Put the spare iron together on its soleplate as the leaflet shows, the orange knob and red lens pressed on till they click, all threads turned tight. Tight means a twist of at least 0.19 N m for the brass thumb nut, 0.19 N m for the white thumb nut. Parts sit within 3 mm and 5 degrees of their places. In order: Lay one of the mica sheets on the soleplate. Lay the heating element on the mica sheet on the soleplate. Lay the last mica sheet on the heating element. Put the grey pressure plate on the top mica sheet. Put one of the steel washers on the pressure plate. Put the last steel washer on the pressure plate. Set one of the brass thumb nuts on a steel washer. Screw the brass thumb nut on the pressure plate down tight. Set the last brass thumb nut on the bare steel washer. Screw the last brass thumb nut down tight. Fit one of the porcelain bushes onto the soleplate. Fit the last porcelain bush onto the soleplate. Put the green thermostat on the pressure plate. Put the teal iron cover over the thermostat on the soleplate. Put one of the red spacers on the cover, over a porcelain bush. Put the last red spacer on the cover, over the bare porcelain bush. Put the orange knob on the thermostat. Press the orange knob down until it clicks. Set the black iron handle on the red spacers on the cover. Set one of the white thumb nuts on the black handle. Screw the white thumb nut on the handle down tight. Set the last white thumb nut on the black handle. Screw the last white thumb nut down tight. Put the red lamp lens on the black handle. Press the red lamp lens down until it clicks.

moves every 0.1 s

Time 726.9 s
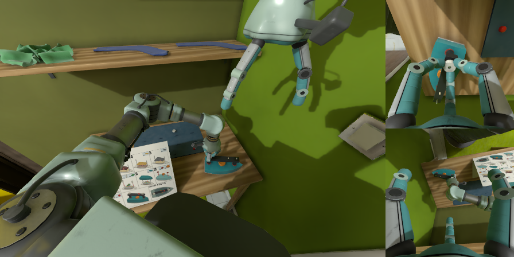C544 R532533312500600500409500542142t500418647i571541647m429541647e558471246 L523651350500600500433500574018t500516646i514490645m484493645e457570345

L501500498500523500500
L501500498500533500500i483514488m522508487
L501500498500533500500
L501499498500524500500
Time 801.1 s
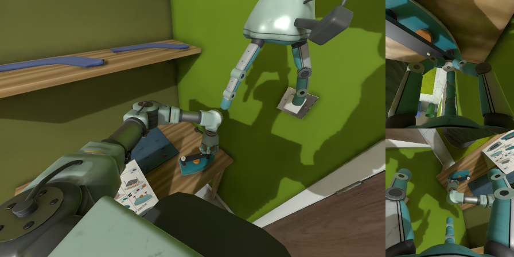C544 R532533312500600500409500542142t500418647i571541647m429541647e558471245 L522651358500600500515500599018t500515645i516491646m483493646e455577343

L500499499500508500500
L500499499500513500500
L500499499500512500500t499487493m530501484
hold
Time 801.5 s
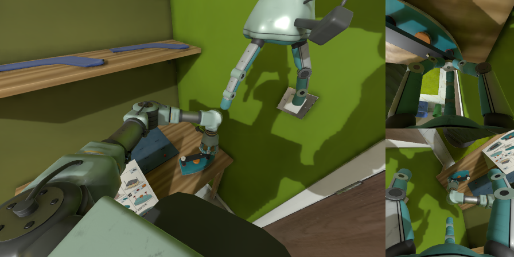C544 R532533312500600500409500542142t500418647i571541647m429541647e558471246 L522651358500600500525500597018t500515645i516490646m485490646e455577343

hold
hold
L500499499500508500500
L500499499500514500500t499487493m527506484
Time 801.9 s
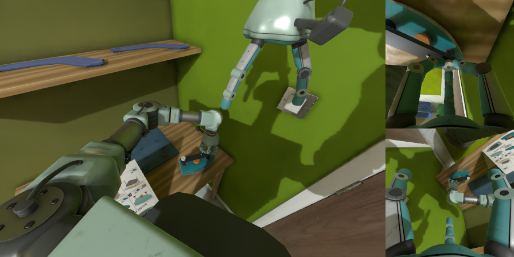C544 R532533312500600500409500542142t500418647i571541647m429541647e558471246 L522651358500600500530500595018t500515645i515490646m485489646e455578343

L500499499500513500500
Lt499487493
Lt499488493
Lt499488494i480517486
hold
L500500499501499500500t499491496i484513490m519508489
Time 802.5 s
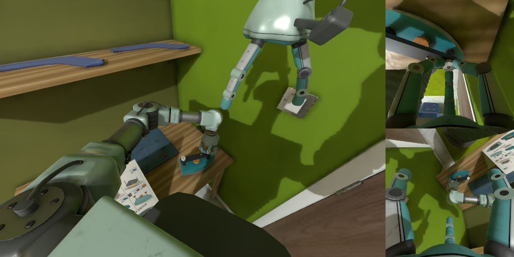C544 R532533312500600500409500542142t500418647i571541647m429541647e558471246 L522651358500600500538500593018t500515645i515489646m485490646e455578343

L500499499501488500500t500497498i495505497m508501497
L500498499500476500500t500501500i501500500m500499500
L500498499500474500500t500502500i502499500m499498500
L500497499500480500500t500503500i502498500m498498500
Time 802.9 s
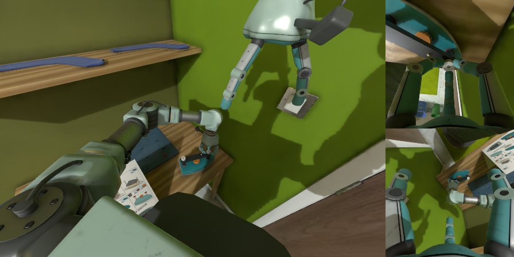C544 R532533312500600500409500542142t500418647i571541647m429541647e558471246 L522650358500600500518500598023t500517646i517489647m483488647e455577343

L500493499500490500500t500503500i502498500
L500489498m498499500
L500486498t500503500i501500500m498500499
L500486498t500503501i501501500m498501500
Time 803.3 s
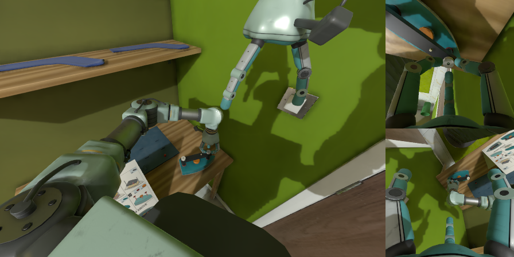C544 R532533312500600500409500542142t500418647i571541647m429541647e558471246 L522647358501600500509500600028t500520646i519487646m481487647e455575344

L500490499t500503501i501501500m499501500
Li501501500
L500499498
Lt500501500
hold
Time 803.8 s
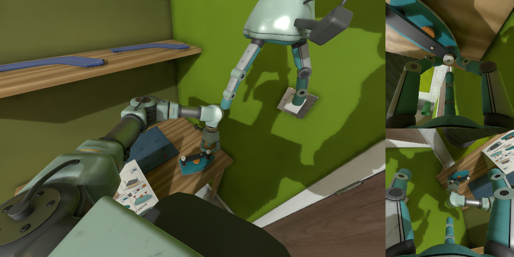C544 R532533312500600500409500542142t500418647i571541647m429541647e558471246 L522644358500600500509500600031t500523646i520488647m480488647e454573344

hold
hold
L501501499
L501502499
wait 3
L500503498500492500500t500501500i501499500m499500500
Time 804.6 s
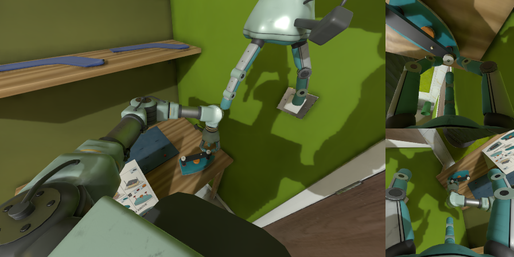C544 R532533312500600500409500542142t500418647i571541647m429541647e558471246 L522645358500600500509500600031t500523646i520488647m480488647e455573344

L500506498500485500500
L500509499500479501500
L500510499500478501500i501500500
L501510499500477500500
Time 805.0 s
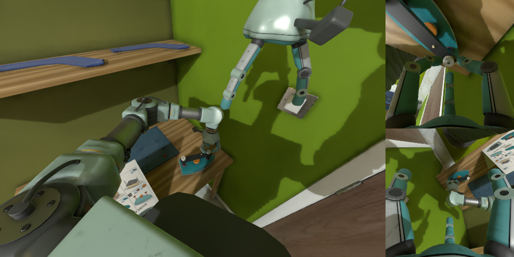C544 R532533312500600500409500542142t500418647i571541647m429541647e558471246 L522647358500600500488500599032t500524646i521488647m479488647e455573344

L501510499500478500500
L500509499501478500500
L500508499501481500500
L500505498500487500500
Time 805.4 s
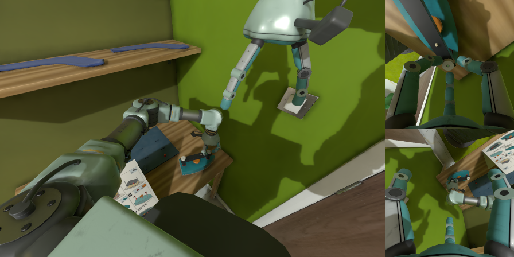C544 R532533312500600500409500542142t500418647i571541647m429541647e558471246 L522650358500600500463500593033t500524646i521488647m479488647e456574344

L501503498
L500501498500498500500
hold
hold
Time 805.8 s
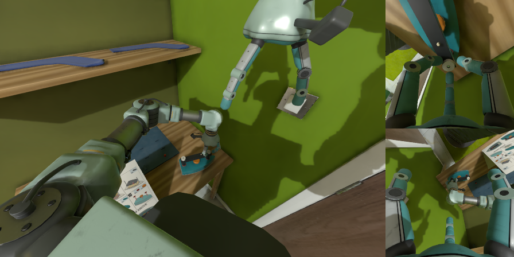C544 R532533312500600500409500542142t500418647i571541647m429541647e558471246 L522651358500600500457500591033t500524646i521488647m479488647e456575344

L500500498
L500500497
hold
L500500497
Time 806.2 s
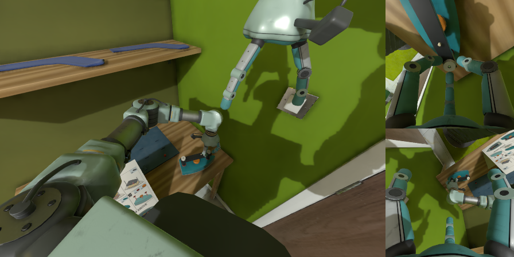C544 R532533312500600500409500542142t500418647i571541647m429541647e558471246 L522651358500600500458500591033t500524646i521488647m479488647e456575344

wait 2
L500501499
Lt500496500i496502500m504502500
Lt500495500m505503500
Lt500495500i496502500
Lt500495500i496503500m505503500
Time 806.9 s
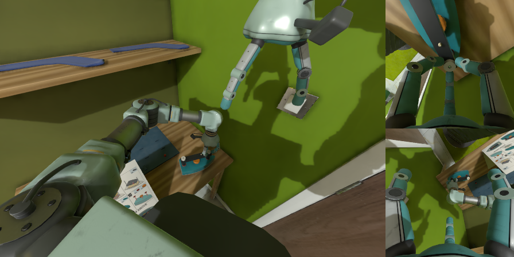C544 R532533312500600500409500542142t500418647i571541647m429541647e558471246 L522651358500600500458500591024t500520646i518490647m483490647e455575344

Lt500499499i498501499m503502498
Lt500494497i492505496m510506495
L500500498500502500500t500490495i487507493m514508492
L500500499500511500500t500488495i485508492m516509491
L500500499500521500500t500489495
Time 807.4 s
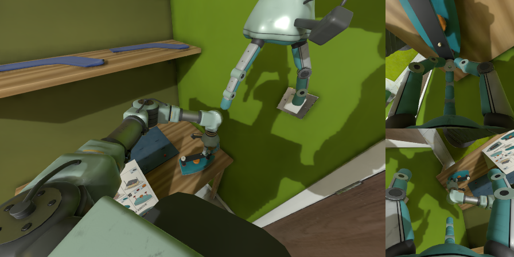C544 R532533312500600500409500542142t500418647i571541647m429541647e558471246 L522651357500600500461500592020t500518646i515491646m485491646e455575344

L500500499500528500500
L500499499500529500500i487509492
L500499499501521500500
Lt500488494i488512491m520506489
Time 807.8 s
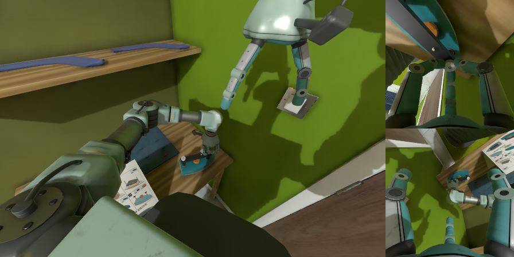C544 R532533312500600500409500542142t500418647i571541647m429541647e558471246 L522651358500600500491500600019t500517646i513489645m483494646e455576344

Lt500486493i487515490m523506488
L501500499500501500500t500485492i485516489m525507486
Li485517489m525506486
Li486517489m526506486
L500499498500502500500
